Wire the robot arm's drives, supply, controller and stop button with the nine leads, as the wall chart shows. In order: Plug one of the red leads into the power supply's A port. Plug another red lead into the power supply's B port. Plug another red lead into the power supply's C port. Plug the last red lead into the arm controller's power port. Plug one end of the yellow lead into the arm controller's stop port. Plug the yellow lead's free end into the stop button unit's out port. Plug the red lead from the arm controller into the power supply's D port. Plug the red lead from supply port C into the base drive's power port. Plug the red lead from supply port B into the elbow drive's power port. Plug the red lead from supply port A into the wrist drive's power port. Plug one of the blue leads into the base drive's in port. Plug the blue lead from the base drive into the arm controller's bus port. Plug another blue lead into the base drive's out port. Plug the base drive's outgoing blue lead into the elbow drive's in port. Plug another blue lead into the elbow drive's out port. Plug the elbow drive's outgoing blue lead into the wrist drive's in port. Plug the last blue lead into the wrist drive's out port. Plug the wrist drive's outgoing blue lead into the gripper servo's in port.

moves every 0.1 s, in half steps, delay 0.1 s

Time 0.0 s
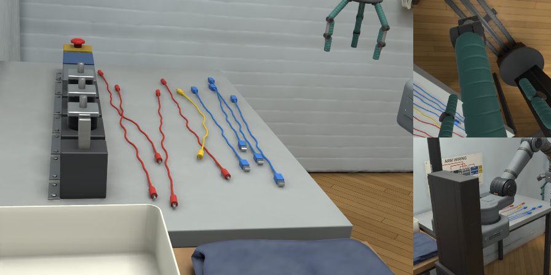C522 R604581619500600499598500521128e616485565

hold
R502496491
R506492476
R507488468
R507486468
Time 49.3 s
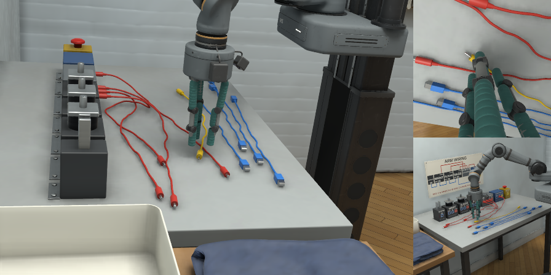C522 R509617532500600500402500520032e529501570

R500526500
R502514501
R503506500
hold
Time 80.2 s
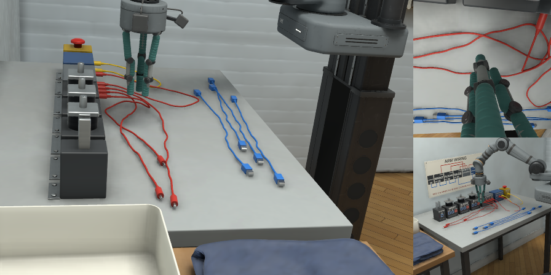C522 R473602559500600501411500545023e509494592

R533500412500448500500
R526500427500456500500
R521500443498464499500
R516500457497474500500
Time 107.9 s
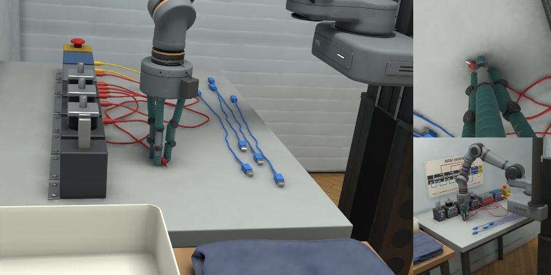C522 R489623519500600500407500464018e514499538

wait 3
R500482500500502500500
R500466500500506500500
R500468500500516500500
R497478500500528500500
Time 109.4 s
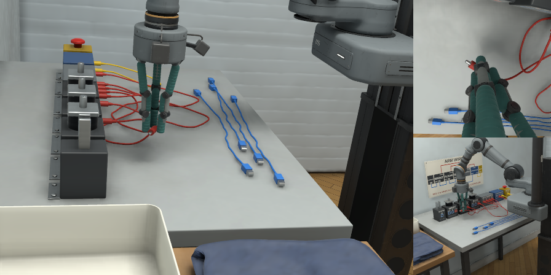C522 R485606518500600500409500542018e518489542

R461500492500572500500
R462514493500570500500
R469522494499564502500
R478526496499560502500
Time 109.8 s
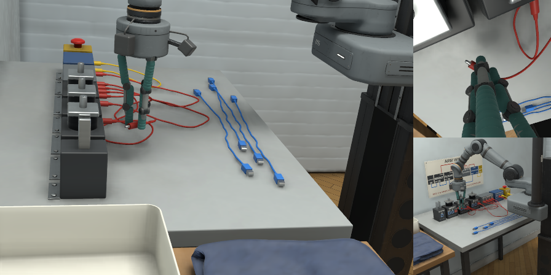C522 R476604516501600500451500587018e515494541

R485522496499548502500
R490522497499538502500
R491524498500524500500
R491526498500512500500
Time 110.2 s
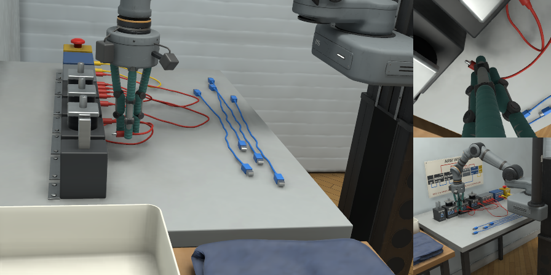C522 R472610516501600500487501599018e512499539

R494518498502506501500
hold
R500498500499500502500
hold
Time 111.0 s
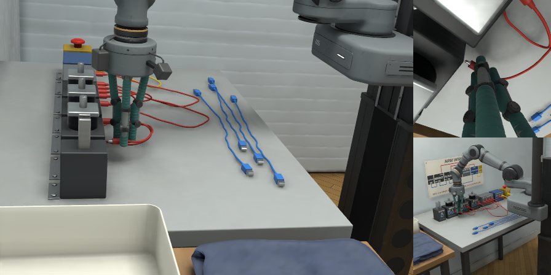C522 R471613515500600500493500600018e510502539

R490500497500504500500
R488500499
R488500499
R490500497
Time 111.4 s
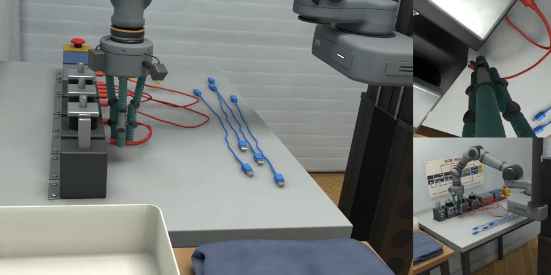C522 R469613515500600500497500600018e510503539

R490500497
R487500497
R484500498
R481500495
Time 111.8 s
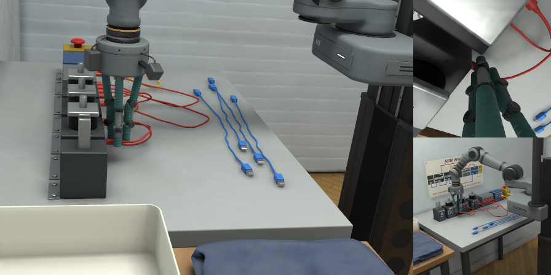C522 R468613515501600500497500600018e509505539

R478500496
R475500496
R471500495499500504500
R474500495
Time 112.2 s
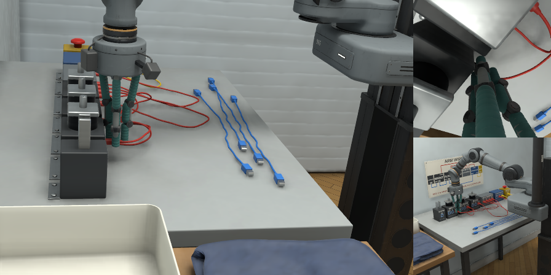C522 R466613514502600500497500600018e508507538

R497502500500500500500
R497502500500498503500
hold
hold
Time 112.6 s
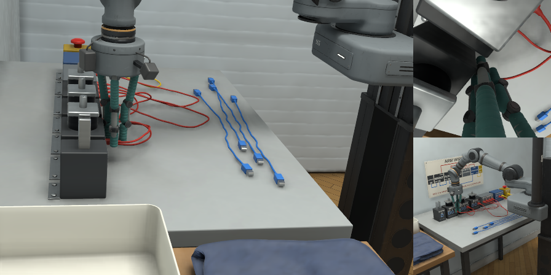C522 R466613514502600500497500600018e508507538

hold
hold
R499500502498500503500
R502500501
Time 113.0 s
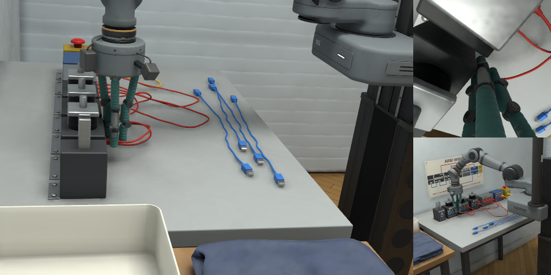C522 R466613514501600500497500600018e508507538

hold
hold
R502498501503500500510
R502496501503500500505
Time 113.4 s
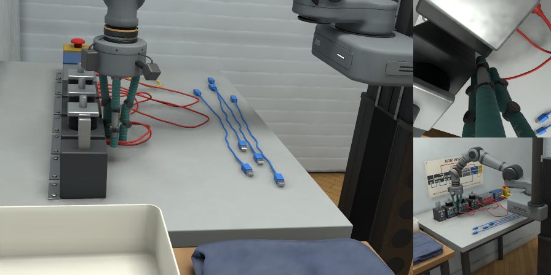C522 R466613514500600499497501600018e509506539

R506480502
R513464503
R526456505500496500500
R536462505500490500500
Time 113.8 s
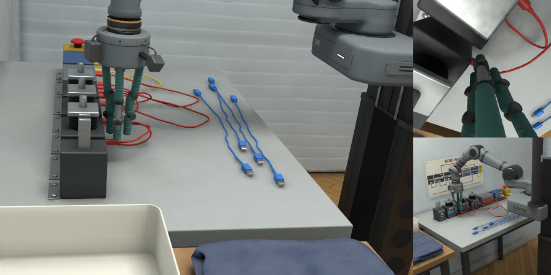C522 R468608515500600500496500600023e510502539

R540472503501480498500
R543484503501470498500
R552492502501456498500
R563494501501448498500
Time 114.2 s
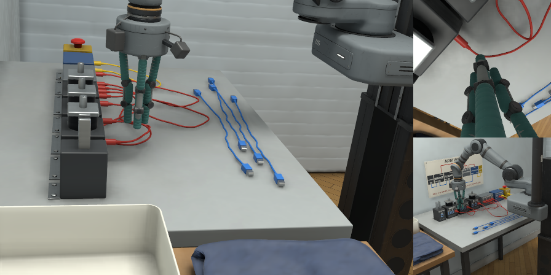C522 R478602516500600500478500597023e516492540

R575496498501438498500
R581498497500432500500
R585500498500430500500
R585500498501430498500
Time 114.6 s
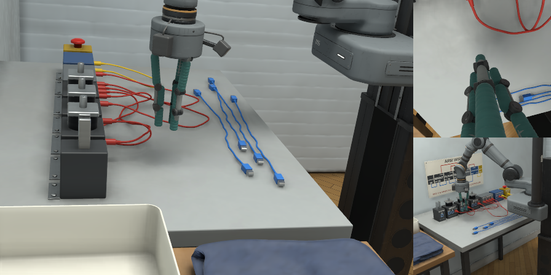C522 R494602516499600500434499575023e525484540

R584500497501430498500
R585500498501430498500
R582498498501432498500
R581498497501434498500
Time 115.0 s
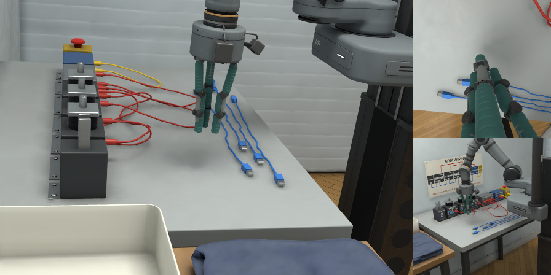C522 R513602515498600500405499530023e535478538

R571500497501444498500
R560502498501452498500
R546500500501462498500
R536500500501472498500
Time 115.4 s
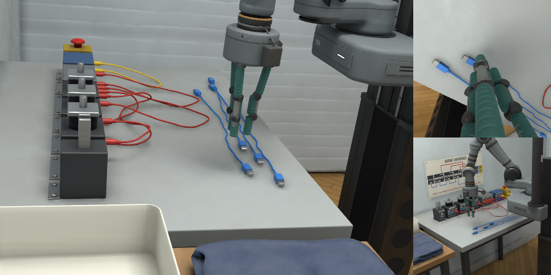C522 R527602515498600500400498492023e543475537

R520500500501484498500
hold
hold
hold
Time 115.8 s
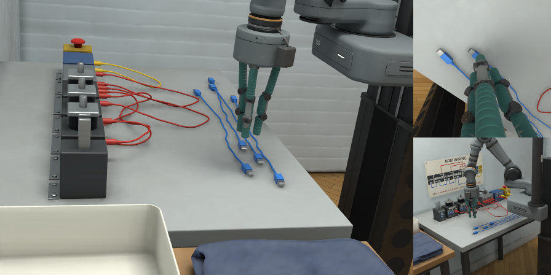C522 R532601515499600500403499478023e546474536

R501520508500504497509
R502542517
R501558521501504498500
R502564520
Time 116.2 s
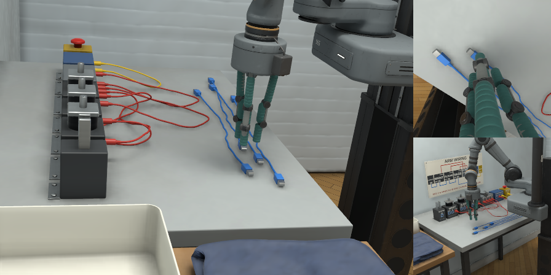C522 R532606516500600500402500480028e543477534

R503556512
R504546505
R499536502
R500526500
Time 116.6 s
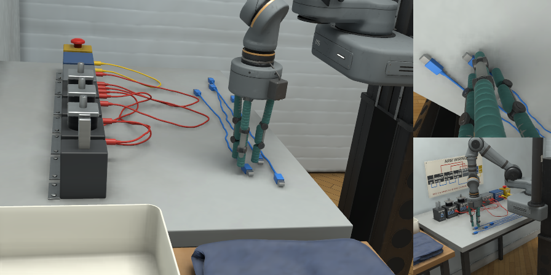C522 R532619519500600501402501481032e537486526

R501514498499500502500
R503506500
Re510504526
Re509502527
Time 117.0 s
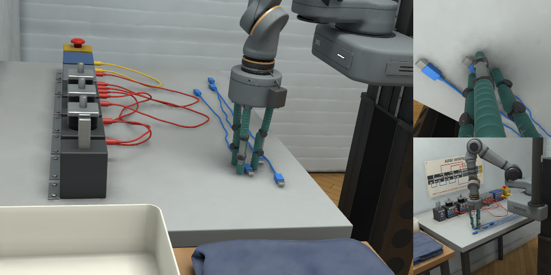C522 R532623519500600500402500481032e535490524

Re509502527
Re509502527
hold
hold
R500500503500500500484
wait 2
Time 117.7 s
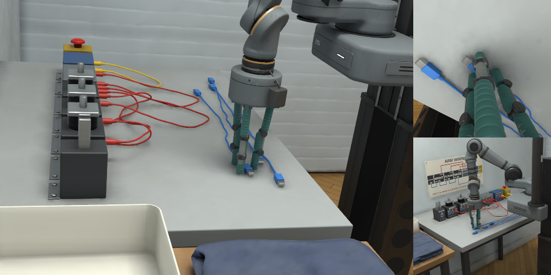C522 R532623520500600500402500481029e535490524

hold
hold
hold
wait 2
R499480502500502500500
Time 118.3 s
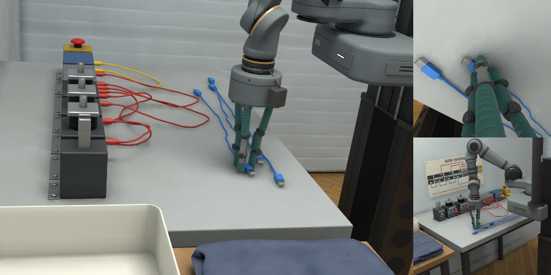C522 R532623520500600500402500481020e535490524

R496460502500506500500
R490452510500518500500
R481448515500528500500e510460559
R463444525501540498500
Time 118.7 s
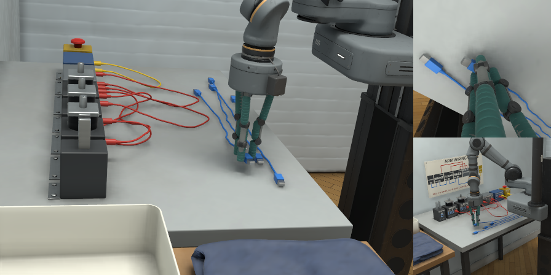C522 R532617520500600500401500485020e537483529

R445442538501550498500
R424458552500558500500
R404478562500564500500
R394492572500568500500
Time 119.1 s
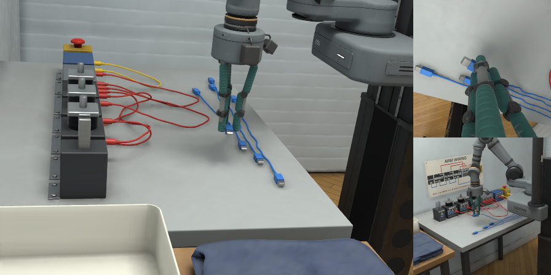C522 R520604528500600500403500524020e535476546

R392498573500570500500
R394500572502570501500
R394500572502568501500
R391500572500568503500
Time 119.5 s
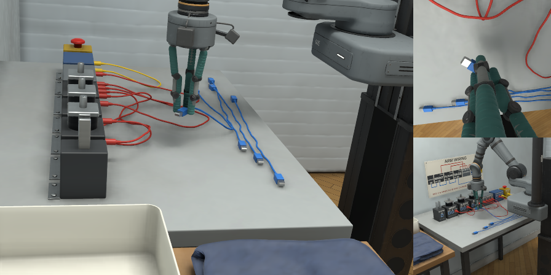C522 R496603544501600500428501570020e522478559

R395502570500568503500
R404506565500562503500
R415512553500554503500
R432524536500546503500
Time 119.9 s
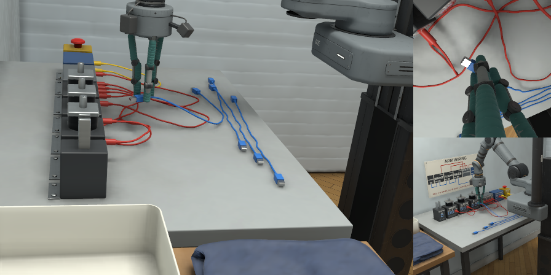C522 R474603559501600499471501596020e511485570

R451538518502536501500
R469542504502522501500
R484538495500512503500
R494524495
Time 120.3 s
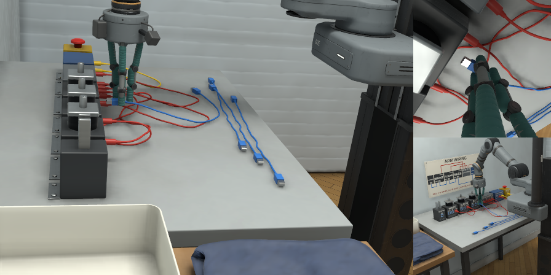C522 R462610565502600500499500600020e502495573

hold
hold
hold
R498500499
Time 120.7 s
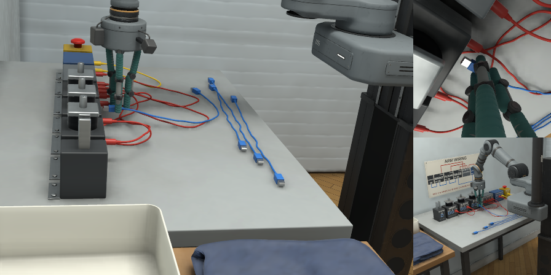C522 R461613564500600500501500600020e501497572

R497500498
R494500495502502501500
R491500495
R491500498
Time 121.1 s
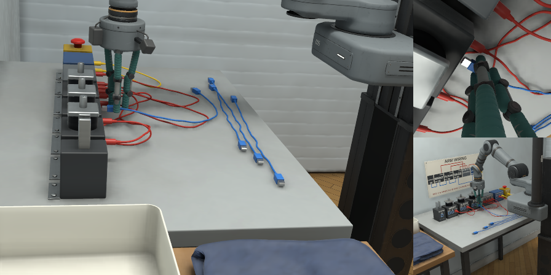C522 R460613563500600500502500600020e501497572

R492500501
R493500502
R492500501
R490500500
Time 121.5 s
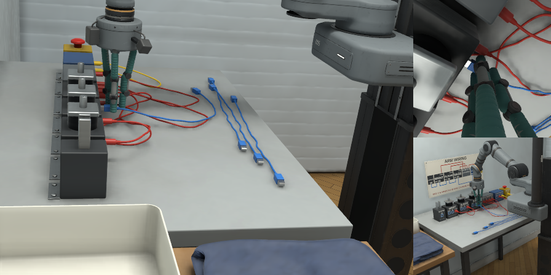C522 R459613563500600500502500600020e500498572

R488500499
R487500497
R484500498
R482500497
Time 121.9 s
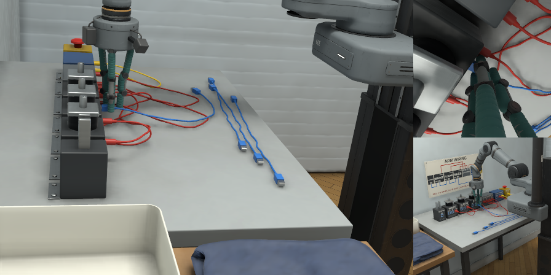C522 R457613563501600500502500600020e500500572

R482500497
R478502496
R475502496
R474502495
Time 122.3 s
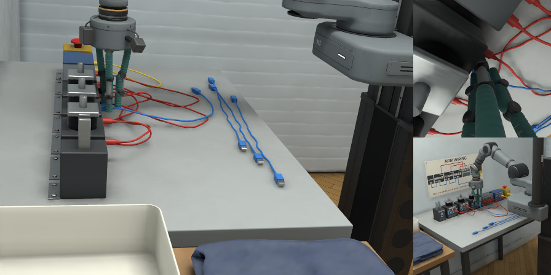C522 R456613563502600500503499600020e499501572

R475500496
R471500495
R497502500500500500500
R497502500500498503500
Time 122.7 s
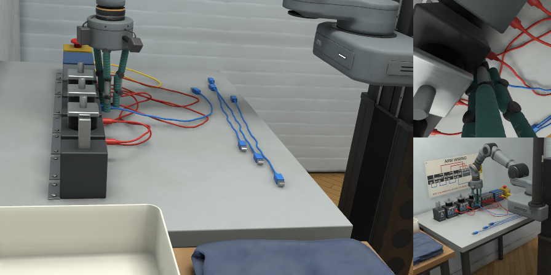C522 R455613563502600501503499600020e498503571

hold
hold
hold
hold
R497500500498500503500
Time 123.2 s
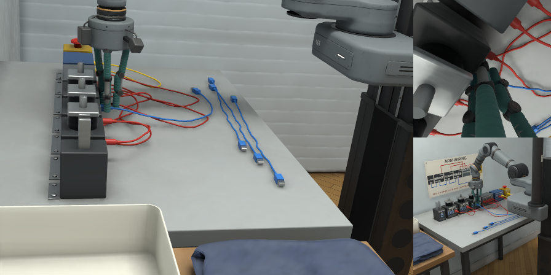C522 R455613563501600501502499600020e499502571

R500500500
R502500501
hold
hold
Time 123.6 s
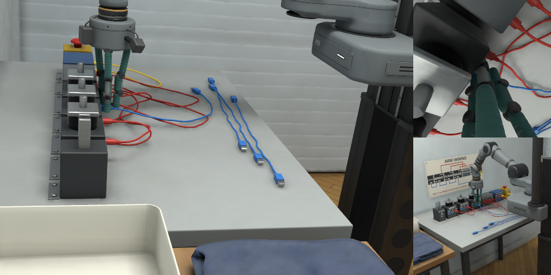C522 R455613563500600500502500600020e499500572

hold
R501500498502500501510
R501496498502500501505
R506482499
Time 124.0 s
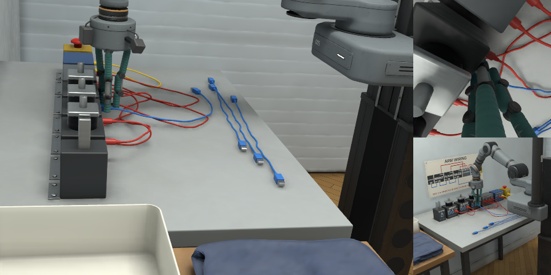C522 R455613563500600500502500600022e499500572

R513466503
R528456506500502500500
R543456516501506498500
R550468536501516498500
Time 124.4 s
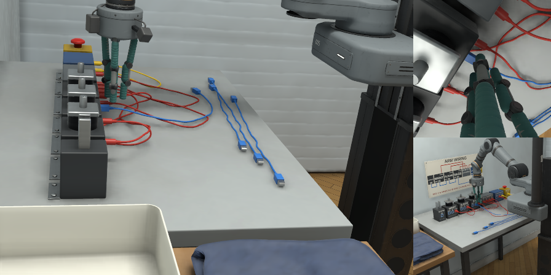C522 R460606564499600500503500600025e503494572

R553482562501526498500
R557494587498536499500
R558498601498540499500
R559500607500540497500
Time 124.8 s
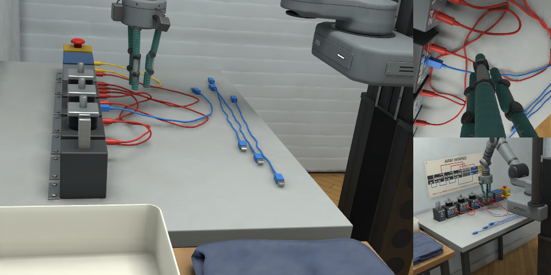C522 R472602579499600500526500597025e510484580

R559500604501540498500
R559500604501542498500
R559500604501542498500
R561500608501542498500
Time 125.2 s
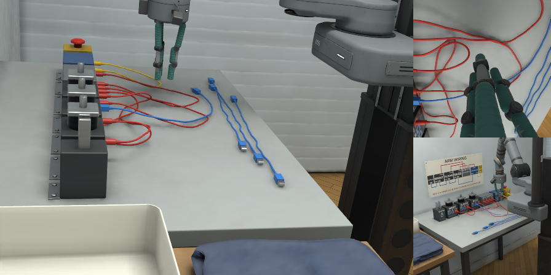C522 R483602599499600500551500586025e516478595

R559500607500540497500
R559500607501540498500
R559500604501540498500
R555500596501538498500
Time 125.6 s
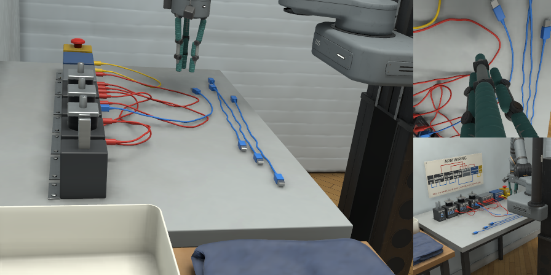C522 R498602626500600500578500563025e522476612

R549500586501534498500
R538500568501526498500
R526500548501518498500
R513500525501510498500
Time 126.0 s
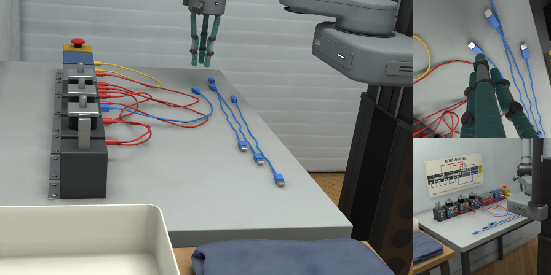C522 R508602643500600500590500543025e529476625

R504500508
hold
hold
R499520492502500501507
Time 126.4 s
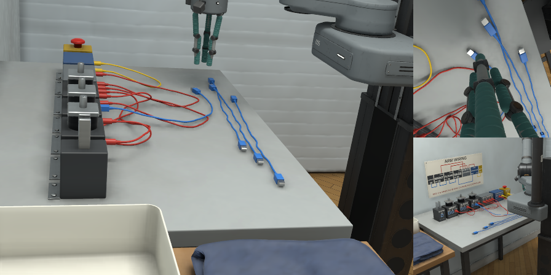C522 R509602645501600500591499541025e530476628

R498540480500502503500
R497556478
R498562480
R500556487
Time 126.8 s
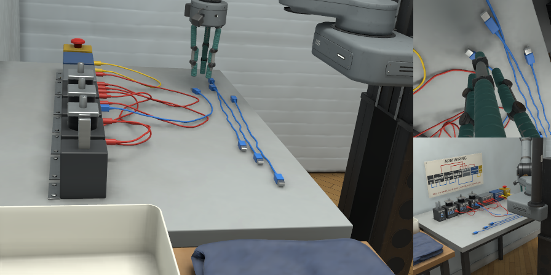C522 R508612642500600500592500540032e525480629

R501544496
R501534498
R498526499
R498514499
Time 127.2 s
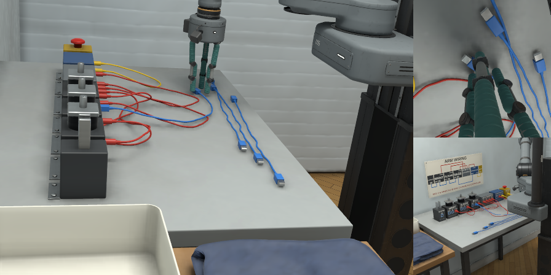C522 R509621640500600500592500540032e518489633

R497506500
hold
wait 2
R501500498500500500484
hold
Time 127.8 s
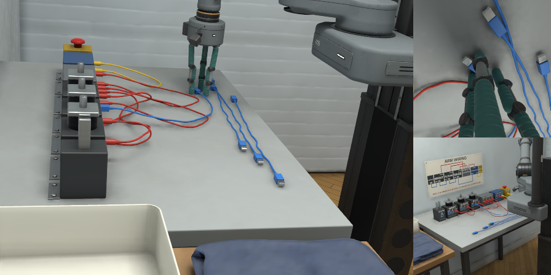C522 R508623640500600500592500540032e517490634

hold
hold
hold
hold
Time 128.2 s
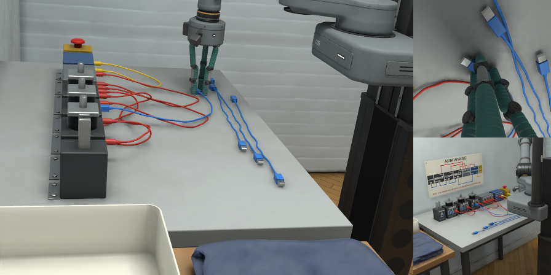C522 R508623640500600500592500540021e517490634

R500500500500500500495
hold
hold
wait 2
R497480500
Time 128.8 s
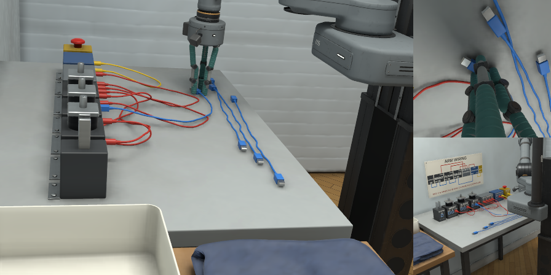C522 R508623640500600500592500540020e517490634

R494460498500496500500
R486446495500484500500
R473442492500472500500
R448440485500460497500
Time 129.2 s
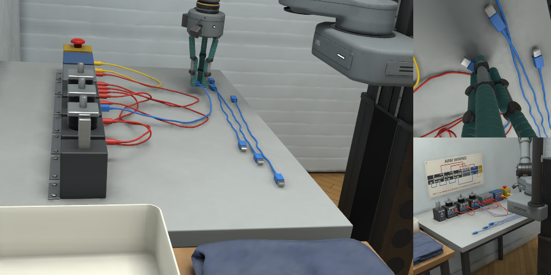C522 R507615640499600501589500545020e520484630

R423442478500452497500
R401460471500446500500
R385482466499442502500
R376496464499440502500
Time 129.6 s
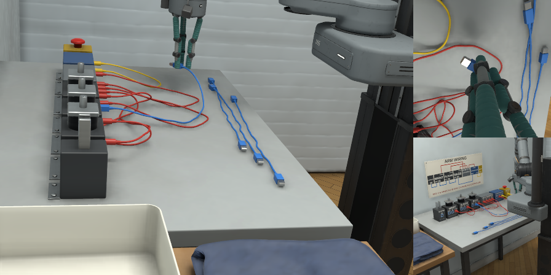C522 R494604636500600501573499568020e520480620

R376502464499442502500
R380504465500444503500
R388508468500448503500
R410524476500454503500
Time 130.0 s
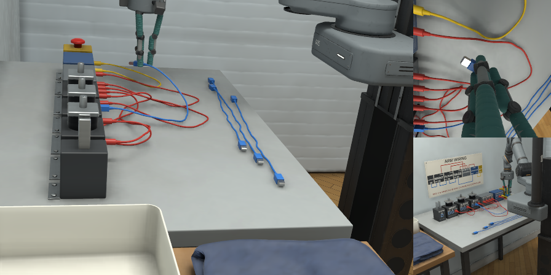C522 R468603628501600500536500593020e507490615

R437538484500464503500
R461544492499476504500
R480540497499488504500
R490524500
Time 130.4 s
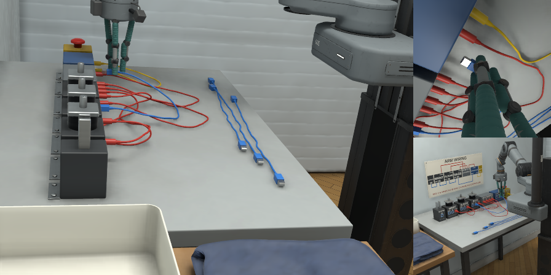C522 R450609623501600500505500600020e498504613

R497508500
R500502500500500500500
hold
hold
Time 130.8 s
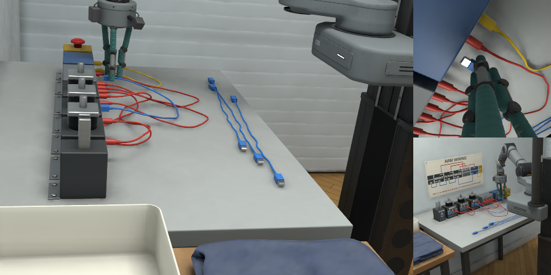C522 R449613623499600500502500600020e497506613

hold
R498500499
R494500498
R490500497
R488500499
